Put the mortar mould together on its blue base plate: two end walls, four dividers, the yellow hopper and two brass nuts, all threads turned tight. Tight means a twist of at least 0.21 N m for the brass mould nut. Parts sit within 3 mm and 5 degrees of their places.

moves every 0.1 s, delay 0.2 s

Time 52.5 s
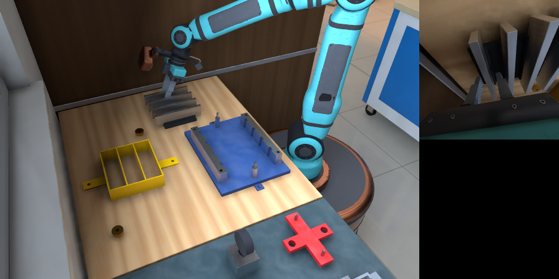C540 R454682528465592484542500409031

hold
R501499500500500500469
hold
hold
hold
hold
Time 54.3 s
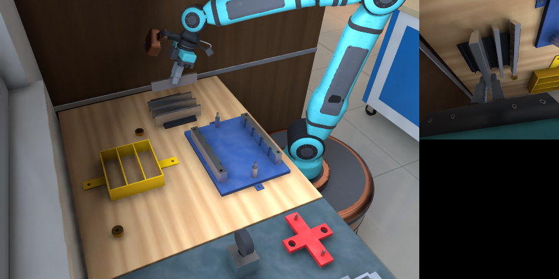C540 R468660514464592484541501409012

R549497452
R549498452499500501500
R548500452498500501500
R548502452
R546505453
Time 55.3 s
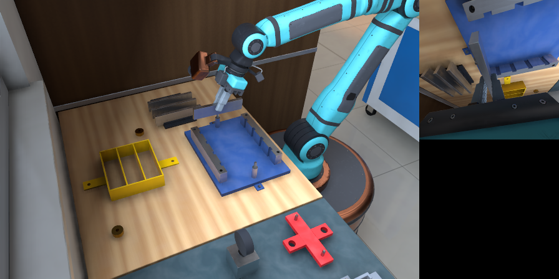C540 R505663477461590483541501409012

R503507497
hold
hold
hold
hold
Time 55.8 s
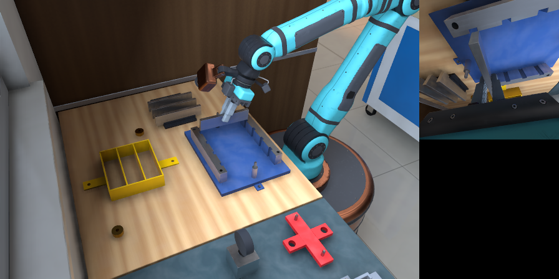C540 R508669474461591483541500409012

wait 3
R500498501
hold
hold
R500498502
R500500503499500501500
R500502504
R500503503
R501503502
R501503501
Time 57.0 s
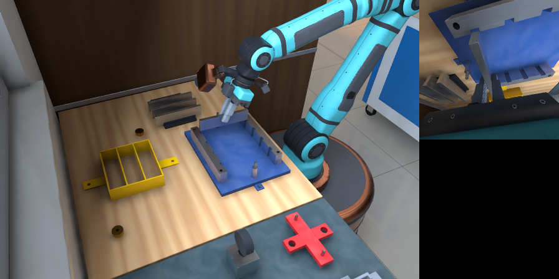C540 R508670475461590482541500409012

R502504501
R502504501
R502504501
R501504501501500499500
R500504501501500498500
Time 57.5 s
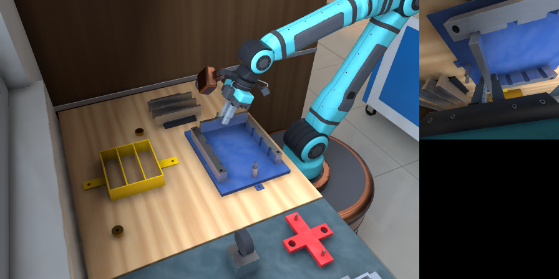C540 R508672475461590482541500409012

R499505501501500497500
R499505501501500497500
R500504501
R500504501
R500504501
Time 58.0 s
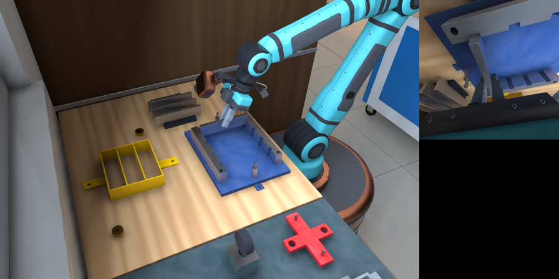C540 R508675475464592483542499409012

R500505501
R500505501
R500505501
R500505501
R501505501
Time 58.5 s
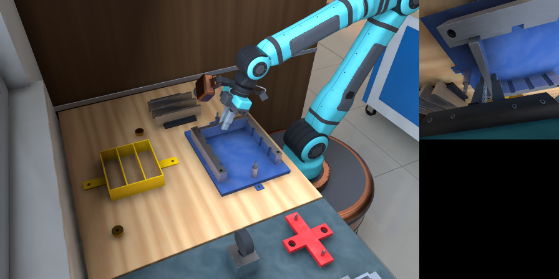C540 R508678475464592483542500409012

R501505501
R501504502
R500503501
R500501501
R500500501
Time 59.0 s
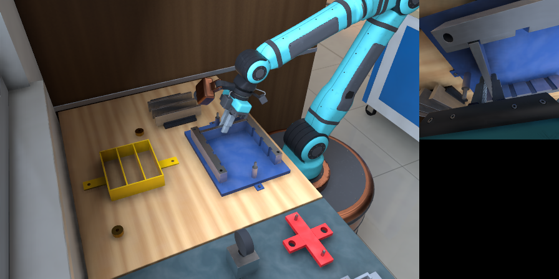C540 R508681475464592483542500409012

hold
hold
R501497501500500500500
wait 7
R500499501500500500513
hold
hold
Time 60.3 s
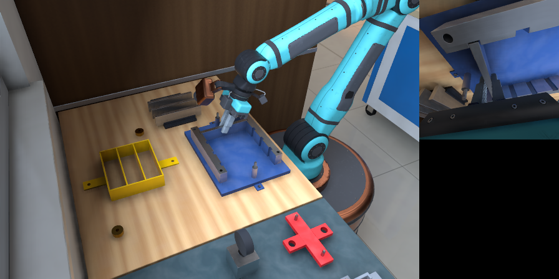C540 R508681475465592484542500409013

hold
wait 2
R502489501
R504478503500500501500
R504462507
R500453513500500501503
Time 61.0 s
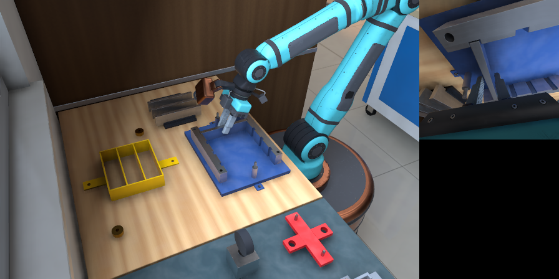C540 R508678476465592484542500409025

R488452523
R475458534
R463471542
R455482546
R451491548
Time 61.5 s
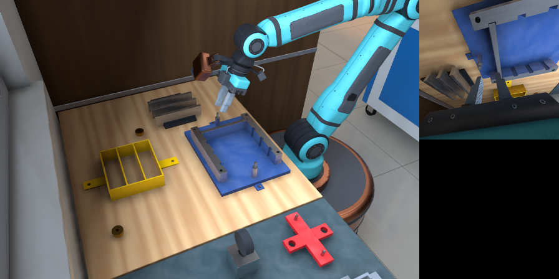C540 R502661485464592483542500409028

R448497549501501500503
R448500549
R448502548
R448506547
R450512545
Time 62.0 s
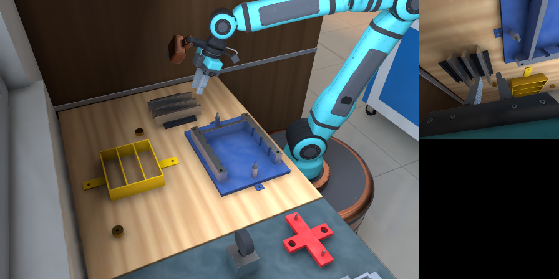C540 R483659503464592483541500409031

R454520539
R462526530
R473528519
R484526509
R493518504
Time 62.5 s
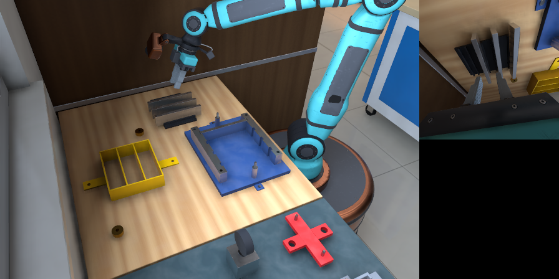C540 R464665518464592483541500409031

hold
R500502500
R501499500500500500500
R501499500
hold
R501499500
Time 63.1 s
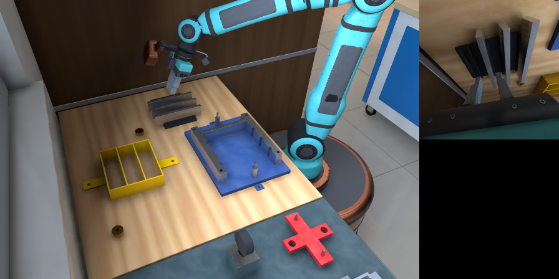C540 R461671520464592484541500409031

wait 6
R500507499
R499515497
R498523496
R497525496
R497522497
R498516498
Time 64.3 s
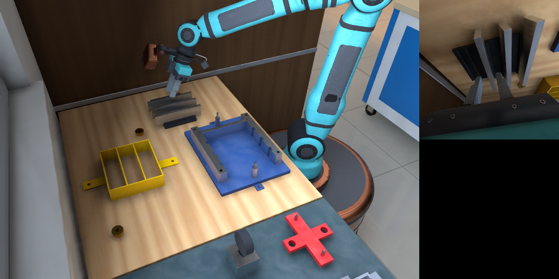C540 R460676519464592484541500409031

R500509499
R501504499
hold
hold
R501499500500500500469
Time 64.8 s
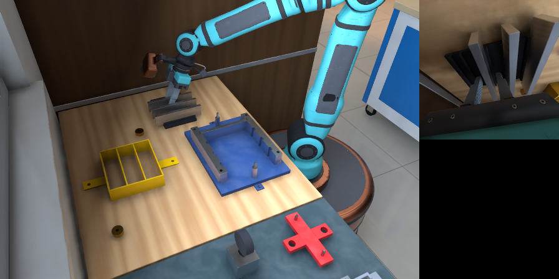C540 R459683518464592484541500409031

hold
hold
hold
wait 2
R501487500
R502474500
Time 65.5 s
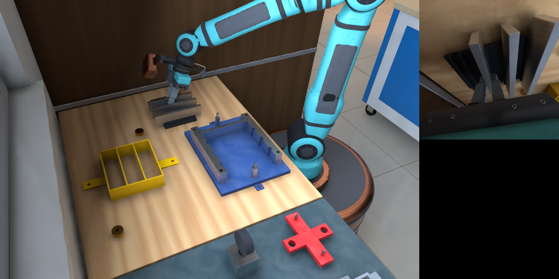C540 R459683518464592484541500409012

R504458497
R510447492
R519447481
R530454470500500501500
R539466460
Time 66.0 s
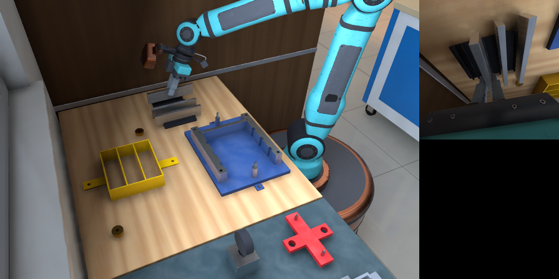C540 R460670516465592484541500409012

R545477455499499502500
R548486452
R549492451
R549495451499500501500
R549497451499500501500
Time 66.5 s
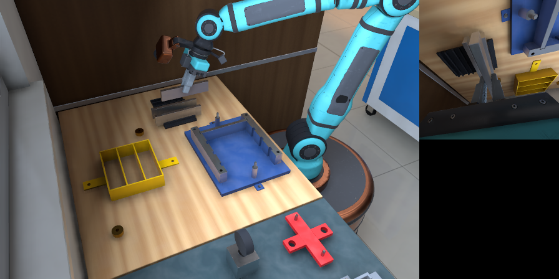C540 R479659498463591484541501409012

R549498451
R549499451
R547502452498499501500
R546505453
R542510458
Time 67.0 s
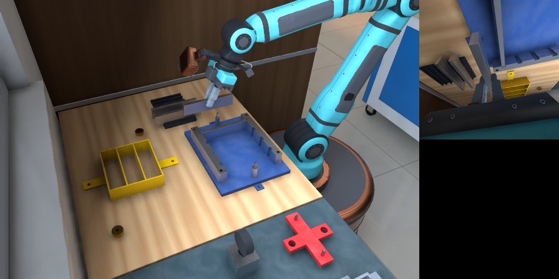C540 R497659479462591484541501409012

R537514463499500501500
R526519473
R516521483
R508516492
hold
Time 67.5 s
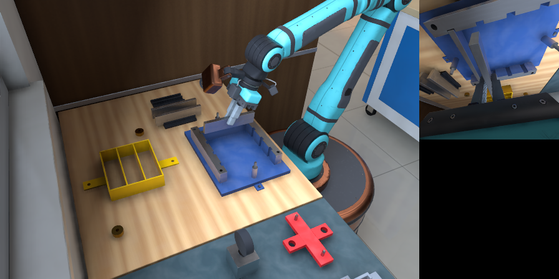C540 R513666464460590483541501409012

hold
hold
R501498501
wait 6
R500498501
hold
hold
hold
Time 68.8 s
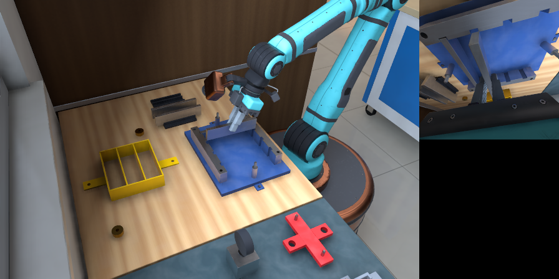C540 R513669463461590483541500409012

hold
R501498501
R500500502499500500500
R500502503
R500503502
R501504502
R502504501
R502504501
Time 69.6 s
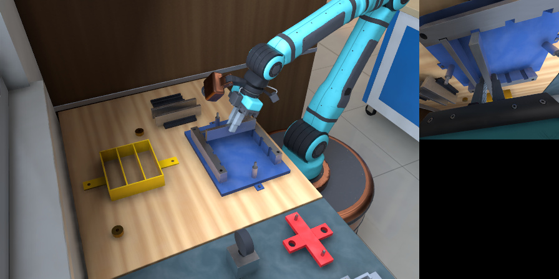C540 R513670463461590482541500409012

R502503501
R501504501501500499500
R501504501
R500505500501500498500
R500505500501500497500
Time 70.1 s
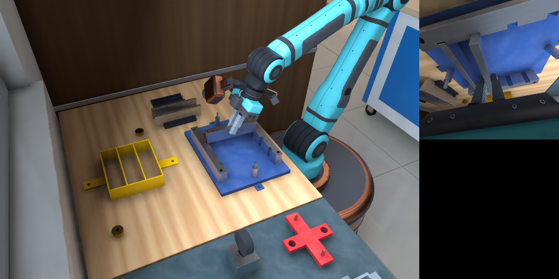C540 R513673464461590482541500409012

R500504500
R500504500501500498500
R500504501
R500505501
R500504501
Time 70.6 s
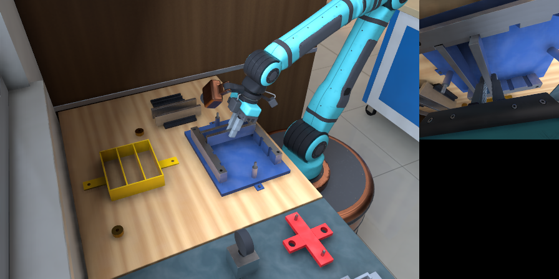C540 R513676463464592484542500409012

R501504501
R501504501
R501504501
R501505501
R501504501
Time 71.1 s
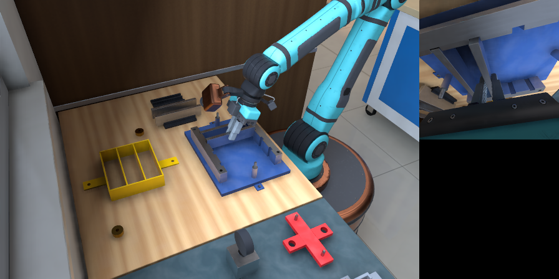C540 R513679463465592484542500409012

R501504501
R500502500
hold
R500499501
R501499501
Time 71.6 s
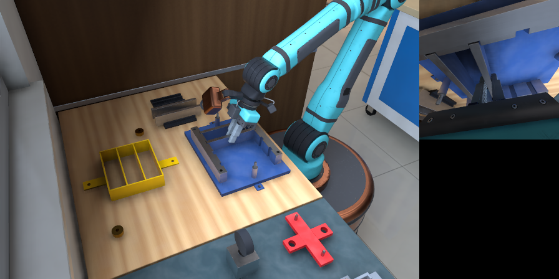C540 R513681463465592484542500409012

hold
hold
R501497501
hold
hold
hold
R500499500500500500513
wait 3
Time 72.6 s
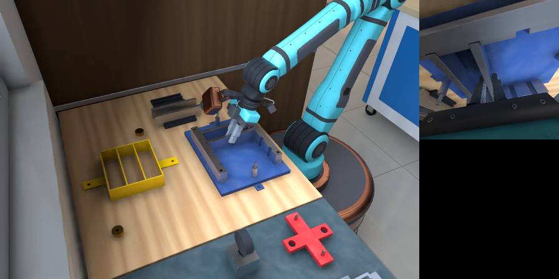C540 R513681463465592484542500409025

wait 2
R502490502
R504478503
R502464508
R497457515500500500503
R484460526
R471467535
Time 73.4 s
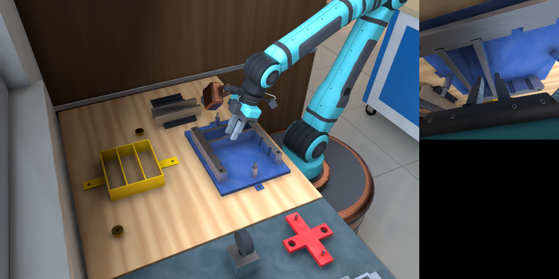C540 R514676464465592484542500409025

R461478542
R455486545
R452493547
R450497547500500501503
R450500547
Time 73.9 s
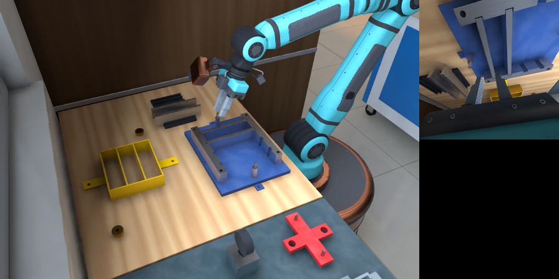C540 R501663480465592483542499409028

R450502547
R450505547501501500500
R451507545
R455512540
R461516533
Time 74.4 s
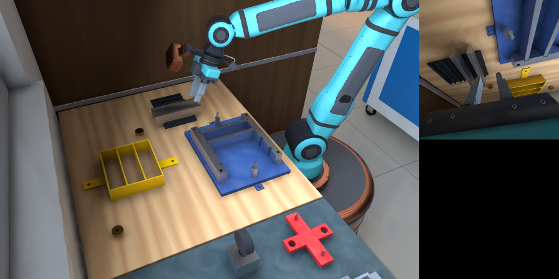C540 R480663498465592483542499409031

R472520523
R482520514
R491515506
hold
hold
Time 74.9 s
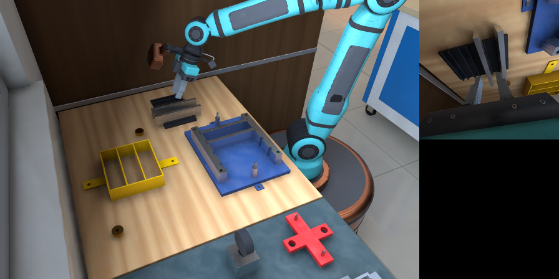C540 R466669509465592483541499409031

hold
hold
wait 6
R500507499
R499515498
R497523497
